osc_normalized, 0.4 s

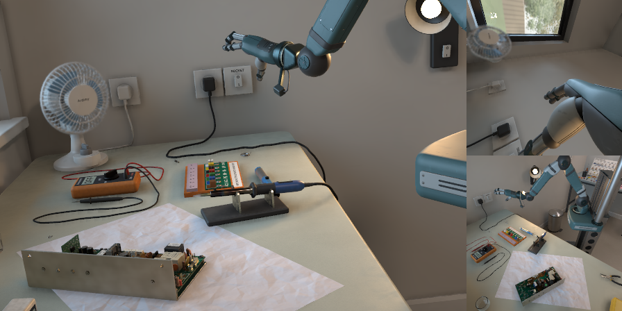R 740 75 241, 89 -22 -41, 46 48 75, 96, tips 15 -12 123, 21 105 125, 4 107 125. Base. Camera -450 986 417, 78 -56 -27, -60 -80 -9

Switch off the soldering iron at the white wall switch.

done
